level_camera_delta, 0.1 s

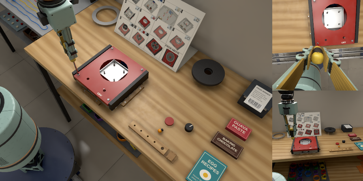R -263 727 663, 0 100 0, 58 0 -82, 30. Base. Camera 947, 0 84 55, 100 0 0

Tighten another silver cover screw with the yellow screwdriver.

R500495500500495500490 B500500500
